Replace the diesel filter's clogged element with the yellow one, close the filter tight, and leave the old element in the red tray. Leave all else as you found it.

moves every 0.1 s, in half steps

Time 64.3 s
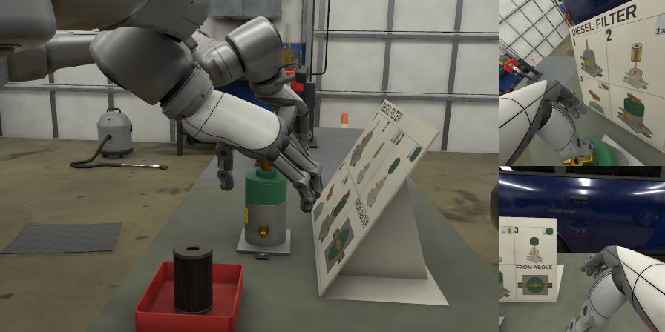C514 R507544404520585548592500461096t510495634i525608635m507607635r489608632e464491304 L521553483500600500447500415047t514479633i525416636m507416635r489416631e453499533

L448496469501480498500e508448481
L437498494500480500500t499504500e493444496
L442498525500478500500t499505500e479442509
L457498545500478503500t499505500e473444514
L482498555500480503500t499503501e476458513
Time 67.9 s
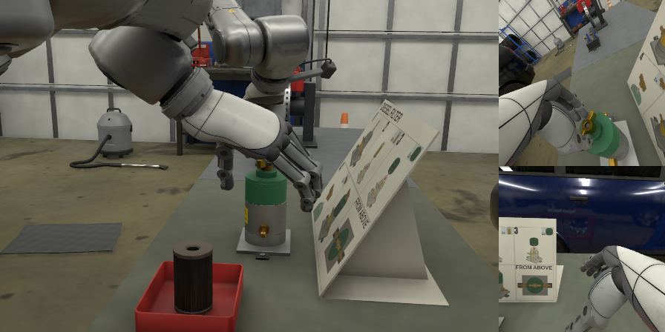C514 R507544403521585548592500461096t510495634i525608635m507607635r489608632e464491304 L509551477500600500528500404032t515472634i525425635m507423635r489424631e458461504

Li500498500
L497498500t498509502i501495501m500498501
Lt499505500i500498500
Lt500502500
hold
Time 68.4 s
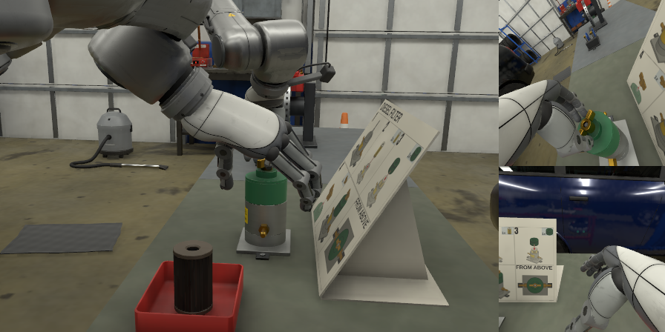C514 R507544404521585548592500461096t510495634i525608635m507607635r489608632e464491304 L509553477500600500528500404034t514475634i525425635m507425635r489424631e458461505

hold
L499500502t500499500
hold
hold
L497498500500504500500m500501500
L496498502500526500500t501496500i500503500m500504500r500504500
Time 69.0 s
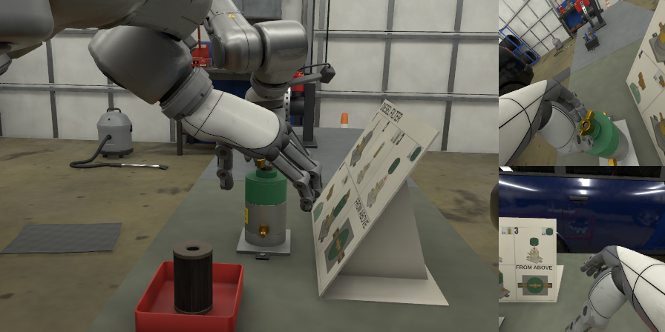C514 R507544404521585548592500461096t510495634i525608635m507607635r489608632e464491304 L509553477500600500525500403033t515474634i525425635m507425635r489424631e458461505

L497498503500550500500i500504500r500505500
L497498503500562500500i500504500r500504500
L499498502500562500500t500493498m500501499r500504500
L499498502500560500500t501483495i499508497m500503498e479496532
L499498502500558500500t502478493i499512496m500505498
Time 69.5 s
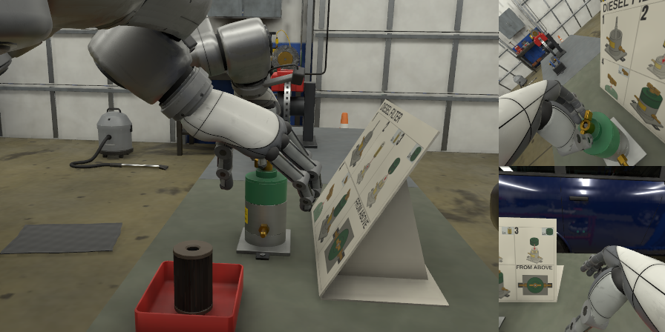C514 R507544404521585548592500461096t510495634i525608635m507607635r489608632e464491304 L509553478499600501472500404027t515470634i524425635m507430634r489431631e453460513

L499498502498556499500t502480494m500504499
L500498503498554499500t501479493i500514496
L500496503498554499500t501479493
L500496503498552499500t501479494
L500496503498552499500t501480494i501514497e471506541
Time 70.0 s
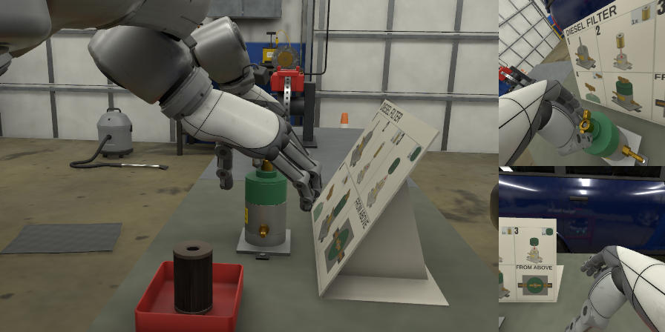C514 R507544403521585548592500461096t510495634i525608635m507607635r489608632e464491304 L509553478500600500432500426025t515470634i522424635m507433634r489431631e447461524

L502496504500550500500t500481494i502514497
L502498504500550500500t500482495i502513497
L502498504498546499500t499483495
L502498504498536499500t499484495i503513497m500499500
L502498504498526499500t502481495i503514497m500501500
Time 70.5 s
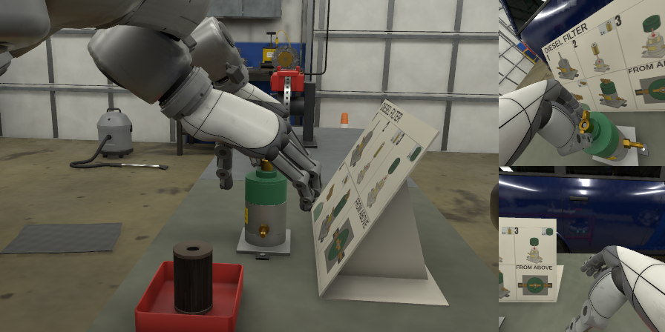C514 R507544403521585548592500461096t510495634i525608635m507607635r489608632e464491304 L509553478500600501412501452026t515470634i520423635m506433634r489431631e441463532

L502498504500522500500t502481495r500498500
L502498504499522502500t502478494i503516497
L500498506499522502500t502478493m500502499r500502500
L502498507500522500500t502479494
Lt502481494
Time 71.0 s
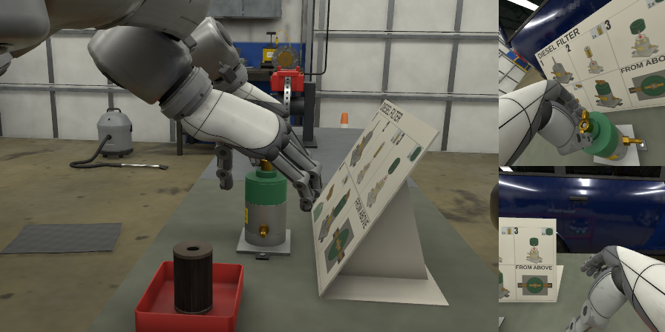C514 R507544403521585548592500461096t510495634i525608635m507607635r489608632e464491304 L509553478500600501408500460026t515469634i519422636m506433634r489432631e438464535

Lt501482495i505515497m500501500
Lt501483495
Lt501484495i505514497
L503498505500508500500t501484496i504514497m501500500
L503498505500496500500t500493498i505508499m501494501r500494501
L500498506499480502500t498509500i503495500m501484502r500487501e514490480
L502498504499470502500t497521500i503485500m500477502r500475500
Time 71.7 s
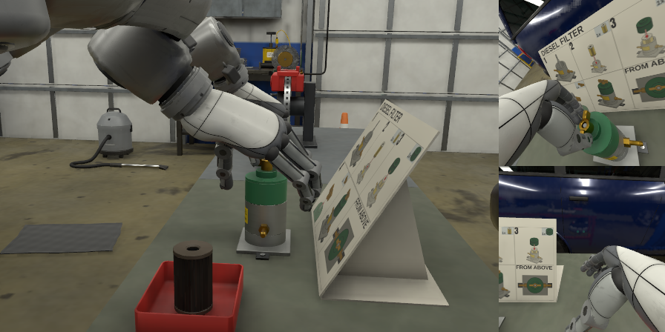C514 R507544404521585548592500461096t510495634i525608635m507607635r489608632e464491304 L509553478500600500412500453030t515471634i521423636m506427635r489427632e440463533

L500494503500470500500t496523500i502482500m500483501
L496480502500482500500t497519499i503486499m500487499
L494460500498494499500t499506499i502495499m500494499r500495499
L495438503492500494500i502500500
L494426516486500488500t500498500
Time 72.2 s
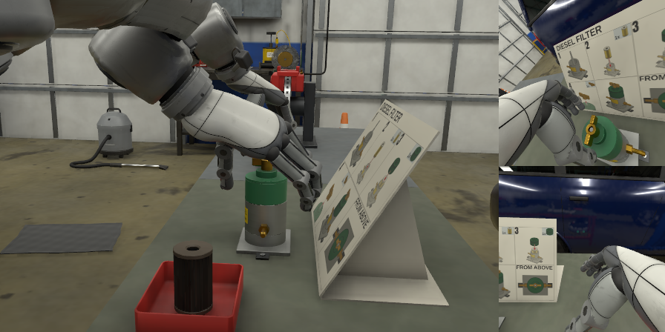C514 R507544404521585548592500461096t510495634i525608635m507607635r489608632e464491304 L509546479502600498420500440071t511493633i525405635m506407635r489406631e438460532

L491434545479500485500e423500563
L486450572474500481500e401520584
L482462590471502478500e385538589
L482464595471500478500
L485464592473500480500
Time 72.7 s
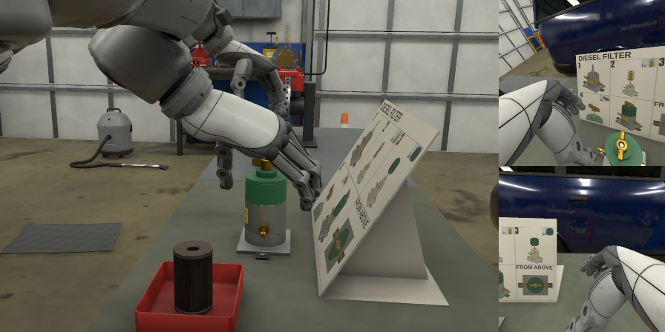C514 R507544404521585548592500461096t510495634i525608635m507607635r489608632e464491304 L507532496518595475420500441070t512492633i525406635m506406635r489406631e411465552

L486468585474500481500
L487474568477500483500
L490480546485500487500
L493488523492500494500
L498494506
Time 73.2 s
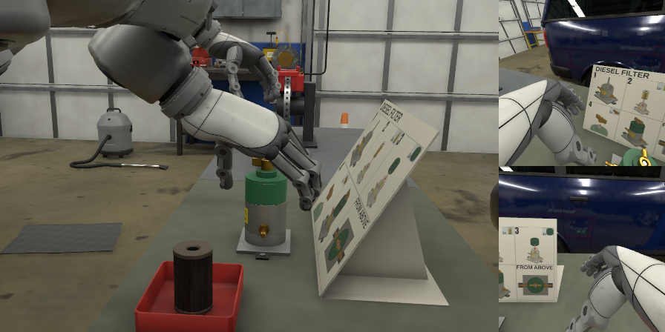C514 R507544404521585548592500461096t510495634i525608635m507607635r489608632e464491304 L505526511530587460419500441070t512492633i525406635m506406635r489406631e391474561

hold
hold
hold
hold
hold
L498498496
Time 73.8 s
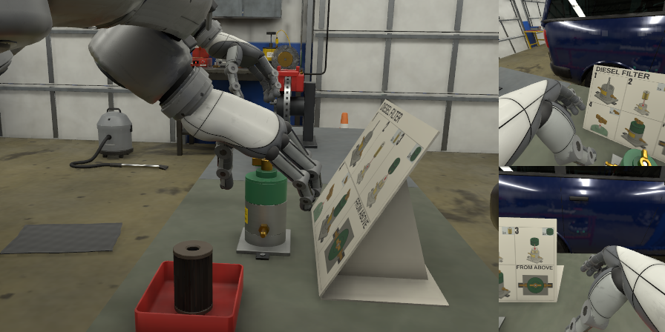C514 R507544404521585548592500461096t510495634i525608635m507607635r489608632e464491304 L505526511530587460419500441070t512492633i525406635m506406635r489406631e391474561

hold
hold
hold
L497496497
hold
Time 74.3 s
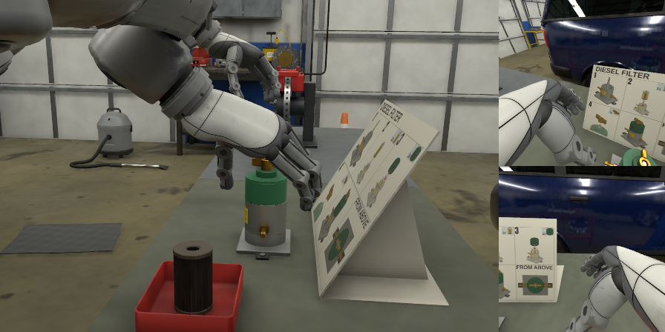C514 R507544404521585548592500461096t510495634i525608635m507607635r489608632e464491304 L505526511530587460419500441070t512492633i525406635m506406635r489406631e391474561

hold
hold
hold
hold
hold
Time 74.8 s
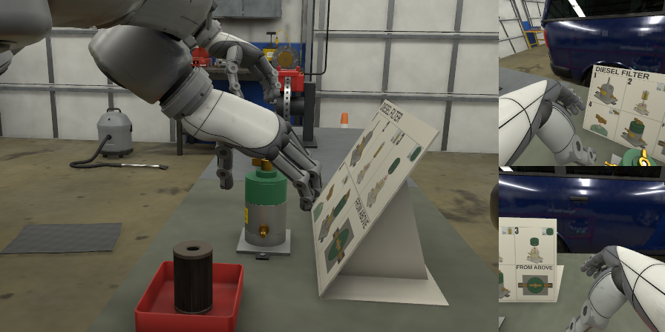C514 R507544404521585548592500461096t510495634i525608635m507607635r489608632e464491304 L505526511530587460419500441070t512492633i525406635m506406635r489406631e391474561

done
